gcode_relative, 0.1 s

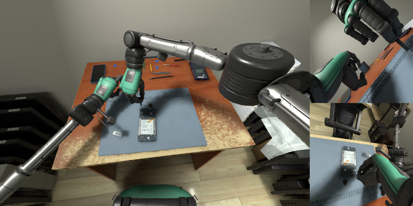R 481 61 844, 10 -18 -98, -87 45 -17, 0, tips 17 38 124, 21 50 122, 4 48 119, -9 33 67, -19 34 62. L 578 161 825, 73 -24 -63, -54 37 -76, 10, tips 17 -29 107, 18 -65 108, 7 -44 74, -10 -41 65, -21 -40 59. Base. Head 0 44. Camera 148 0 1259, 60 0 -80, 0 -100 0

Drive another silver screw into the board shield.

T1 G91 G1 X-0.7 Y0.0 Z-1.1
T2 G91 G1 X0.0 Y0.0 Z0.0 A0.0 B0.0 C0.0 S10.2
